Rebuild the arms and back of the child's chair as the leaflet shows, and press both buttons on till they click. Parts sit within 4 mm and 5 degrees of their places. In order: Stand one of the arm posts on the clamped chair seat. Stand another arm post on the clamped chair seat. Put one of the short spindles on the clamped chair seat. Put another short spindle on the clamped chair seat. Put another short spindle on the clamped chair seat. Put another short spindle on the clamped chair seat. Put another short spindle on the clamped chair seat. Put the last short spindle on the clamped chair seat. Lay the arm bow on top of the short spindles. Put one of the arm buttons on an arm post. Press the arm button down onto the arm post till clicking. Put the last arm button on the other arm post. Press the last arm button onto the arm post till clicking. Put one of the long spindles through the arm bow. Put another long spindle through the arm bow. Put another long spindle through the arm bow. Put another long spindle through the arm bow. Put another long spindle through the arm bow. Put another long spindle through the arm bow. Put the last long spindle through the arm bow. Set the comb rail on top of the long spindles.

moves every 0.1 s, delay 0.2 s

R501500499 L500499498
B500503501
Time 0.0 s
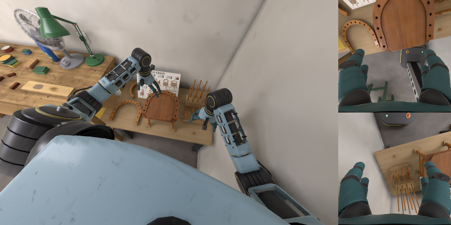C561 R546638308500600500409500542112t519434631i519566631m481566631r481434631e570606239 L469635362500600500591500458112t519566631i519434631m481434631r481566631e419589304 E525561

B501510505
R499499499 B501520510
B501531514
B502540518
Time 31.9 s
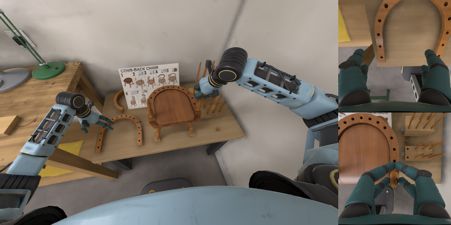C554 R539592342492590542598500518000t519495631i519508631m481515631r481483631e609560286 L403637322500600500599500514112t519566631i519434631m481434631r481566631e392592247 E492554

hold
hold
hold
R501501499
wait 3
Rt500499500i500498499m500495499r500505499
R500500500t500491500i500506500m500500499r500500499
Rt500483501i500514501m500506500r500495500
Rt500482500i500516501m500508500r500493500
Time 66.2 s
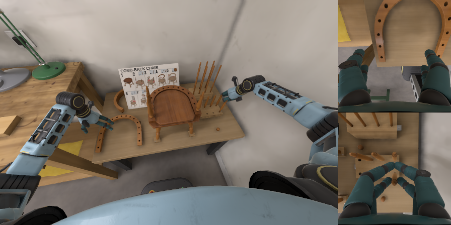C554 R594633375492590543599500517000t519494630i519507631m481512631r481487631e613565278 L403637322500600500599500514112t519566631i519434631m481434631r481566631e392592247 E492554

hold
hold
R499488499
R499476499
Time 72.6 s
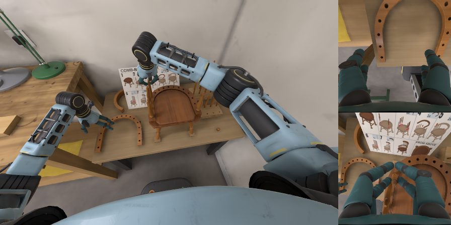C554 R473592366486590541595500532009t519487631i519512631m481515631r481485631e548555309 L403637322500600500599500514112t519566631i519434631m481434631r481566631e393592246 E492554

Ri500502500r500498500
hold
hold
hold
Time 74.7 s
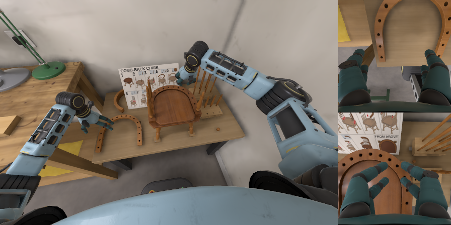C554 R527604377492590543598500519024t519480631i519520631m481520631r481480631e587562302 L403637322500600500599500514112t519566631i519434631m481434631r481566631e393592246 E492554

R563530511500505500500e525506483
R563531511500505500500
R563531512500505500500
R560532511500505500500
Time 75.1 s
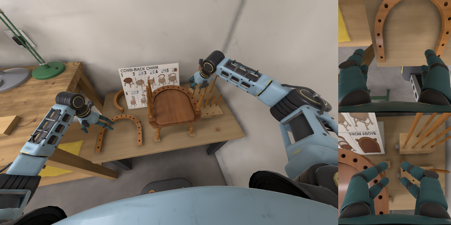C554 R547614381494590543599500513024t519480631i519520631m481520631r481480631e596564296 L403637322500600500599500514112t519566631i519434631m481434631r481566631e392592246 E492554

R555534510501504499500
R543534507501503499500
R526531504
R513524501
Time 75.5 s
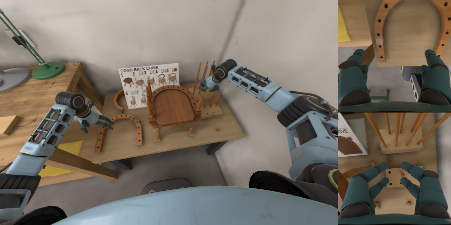C554 R565625385496590543600500509024t519480631i519520631m481520631r481480631e600567292 L403637322500600500599500514112t519566631i519434631m481434631r481566631e392592246 E492554

hold
R501505499
hold
hold
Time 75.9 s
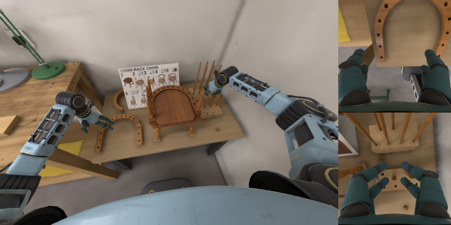C554 R569632386497590543600500508024t519480631i519520631m481520631r481480631e600569292 L403637322500600500599500514112t519566631i519434631m481434631r481566631e392592246 E492554

hold
hold
R499499499
R498499499
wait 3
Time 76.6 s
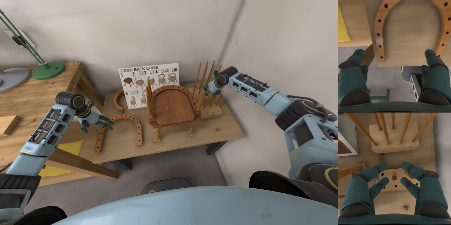C554 R568632386497590543600500508024t519480631i519520631m481520631r481480631e600569292 L403637322500600500599500514112t519566631i519434631m481434631r481566631e392592246 E492554

hold
R500508499500501500500
R500517499
R500524499
R501524499e493506502
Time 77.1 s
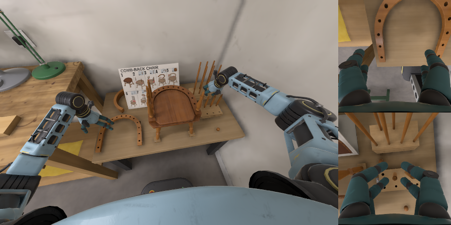C554 R568633386497590543600500507024t519480631i519520631m481520631r481480631e599570292 L403637322500600500599500514112t519566631i519434631m481434631r481566631e392592247 E492554

R500517498
hold
hold
Rt500504500i500494500m500496500r500505500
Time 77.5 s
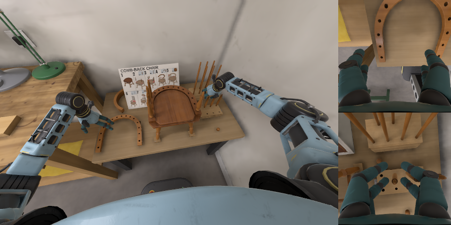C554 R568640385497590543600500507024t519480631i519520631m481520631r481480631e597572292 L403637322500600500599500514112t519566631i519434631m481434631r481566631e392592246 E492554

hold
Rt500504500m500496500r500505500
Rt500504500i500494500m500496500r500505500
Rt500504500i500494500m500496500r500505500
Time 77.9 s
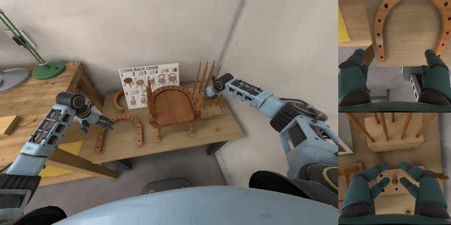C554 R568641385497590543600500507016t519483631i519515631m481517631r481483631e597572292 L403637322500600500599500514112t519566631i519434631m481434631r481566631e392592246 E492554

Rt500504500i500494500m500496500r500505500
Rt500504500i500494500m500496500r500505500
Rt500504500i500494500m500501500r500500499
Rt500504501r500499500
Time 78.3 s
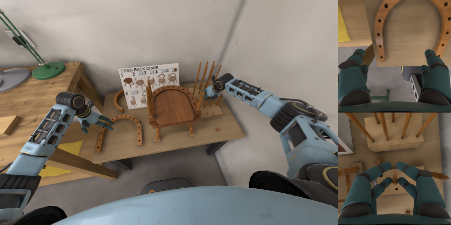C554 R568641385497590543600500507006t519487631i519509631m481514631r481487631e597572292 L403637322500600500599500514112t519566631i519434631m481434631r481566631e392592246 E492554

Rt500504500
Rt500505500
Rt500503499i500496498m500496499r500504499
R500498499t500503498i500493497m500493498r500507498
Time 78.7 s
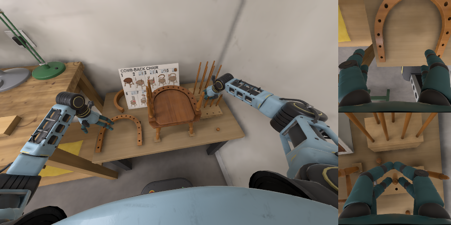C554 R568641385497590543600500507000t519492631i519506632m481516631r481487631e597572292 L403637322500600500599500514112t519566631i519434631m481434631r481566631e392592246 E492554

R500495499t500503498i500492497m500493498r500507498
R500491500
R500486500r500506498
R500483499
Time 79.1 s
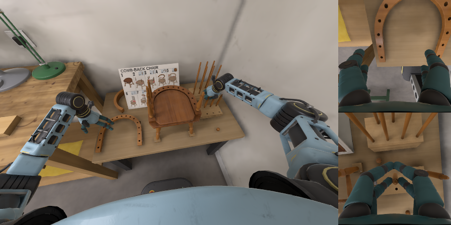C554 R568640385497590543600500507000t519492631i519505632m481514631r481488631e598572292 L403637322500600500599500514112t519566631i519434631m481434631r481566631e392592246 E492554

R500481499
R500481499i500494497
R501486499t500503499
R501492499
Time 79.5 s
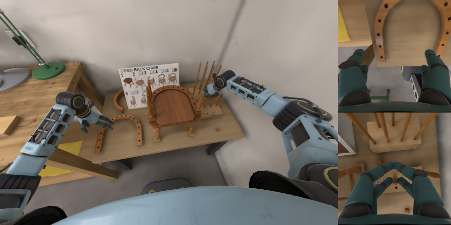C554 R568635386497590543600500507000t519492631i519504632m481514631r481488631e599570292 L403637322500600500599500514112t519566631i519434631m481434631r481566631e392592246 E492554

R500496499
Ri500495497
Rt500503498
hold
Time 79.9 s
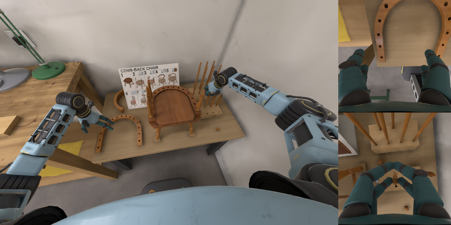C554 R568632386497590543600500507000t519492631i519504631m481514631r481488631e600569292 L403637322500600500599500514112t519566631i519434631m481434631r481566631e392592246 E492554

R500494499t500502499
R500484499t500502499i500495498
R498468497
R496452495
R492441491500499500500
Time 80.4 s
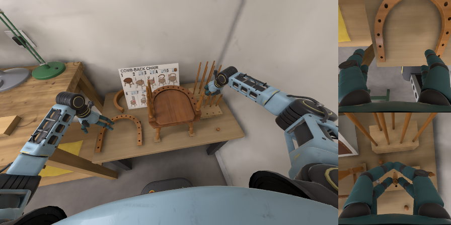C554 R568630385497590543600500507000t519492631i519504631m481514631r481488631e600568292 L403637322500600500599500514112t519566631i519434631m481434631r481566631e392592246 E492554

R487435487t500502499i500496498e509477499
R481435481500498501500
R475437475499498500500
R468442469499497500500
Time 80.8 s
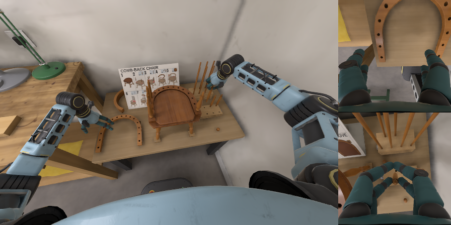C554 R565611383497590544600500508000t519491631i519504631m481514631r481488631e604561291 L403637322500600500599500514112t519566631i519434631m481434631r481566631e392592246 E492554

R463448463499496500500
R458455459499496500500
R456460456499496500500
R455466456499496500500t500502499
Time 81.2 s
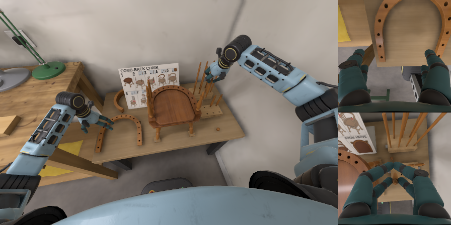C554 R555592373495590544599500511000t519491630i519504631m481514631r481488631e605556290 L403637322500600500599500514112t519566631i519434631m481434631r481566631e392592247 E492554

R456472457499496500500e493491508
R463485464499496501500
R475501475
R488510487
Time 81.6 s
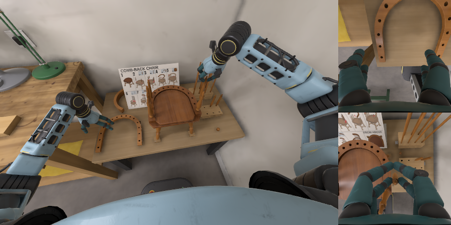C554 R541581359493590544599500515000t519491630i519504631m481514631r481488631e604553293 L403637322500600500599500514112t519566631i519434631m481434631r481566631e392592247 E492554

R496510494
R499505498500500500500
hold
hold
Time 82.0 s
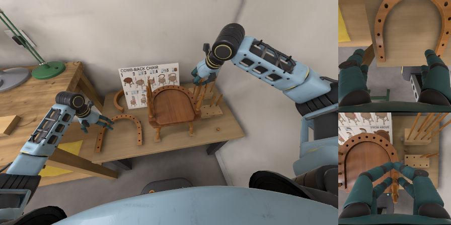C554 R536583355492590543599501517000t519491630i519504631m481514631r481488631e603554293 L403637322500600500599500514112t519566631i519434631m481434631r481566631e392592247 E492554

hold
R501504498
R501509498i500497498
R501513498
